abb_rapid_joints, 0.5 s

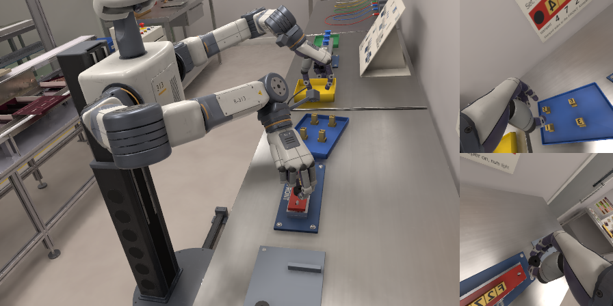R joints 112 46 -110 113 70 -99 118, 536 -262 99, 0 -1 -100, 57 -82 1, 18, tips 15 28 124, 24 60 126, 6 63 125, -10 43 56, -22 42 51. L joints 100 50 -83 116 68 -85 65, 541 177 161, 0 0 -100, -100 1 0, 22, tips 15 -21 124, 15 -73 125, 6 -43 74, -10 -40 66, -21 -39 60. Torso joints 652. Base. Camera 639 -942 612, -30 81 -51, 95 27 -14
T_ROB_R: MoveAbsJ [112.1,46.0,-110.1,112.9,70.0,-99.1,118.2], vmax, fine, tool0;
T_ROB_R: g_MoveTo 18.4;
T_ROB_R: Set_thumb [15.3,28.3,124.2];
T_ROB_R: Set_index [23.8,60.0,125.6];
T_ROB_R: Set_middle [6.0,63.5,125.2];
T_ROB_R: Set_ring [-10.2,42.8,55.7];
T_ROB_R: Set_little [-21.8,41.7,50.9];
T_ROB_L: MoveAbsJ [100.0,50.4,-83.1,116.3,68.4,-85.0,65.4], vmax, fine, tool0;
T_ROB_L: g_MoveTo 22.0;
T_ROB_L: Set_thumb [14.8,-21.0,124.4];
T_ROB_L: Set_index [15.0,-73.0,125.4];
T_ROB_L: Set_middle [5.9,-43.1,73.5];
T_ROB_L: Set_ring [-9.8,-40.0,65.9];
T_ROB_L: Set_little [-21.0,-39.2,59.5];
Set_torso [652.3];
Set_base [0.0,0.0,0.0];

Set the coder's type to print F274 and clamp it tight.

T_ROB_R: MoveAbsJ [112.1,26.2,-108.9,108.0,79.3,-101.4,132.1], vmax, fine, tool0;
T_ROB_R: g_MoveTo 3.8;
T_ROB_R: Set_thumb [16.1,42.1,120.5];
T_ROB_R: Set_index [22.1,53.1,123.3];
T_ROB_R: Set_middle [6.0,55.9,123.0];
T_ROB_R: Set_ring [-10.6,43.4,55.4];
T_ROB_R: Set_little [-21.5,41.7,50.9];
T_ROB_L: MoveAbsJ [99.9,50.5,-83.1,116.4,68.3,-85.0,65.4], vmax, fine, tool0;
T_ROB_L: g_MoveTo 21.7;
T_ROB_L: Set_thumb [14.8,-20.4,124.4];
T_ROB_L: Set_index [14.7,-73.1,125.4];
T_ROB_L: Set_middle [6.3,-43.0,73.2];
T_ROB_L: Set_ring [-9.8,-40.0,65.7];
T_ROB_L: Set_little [-21.6,-39.3,59.0];
Set_base [0.0,0.1,0.0];
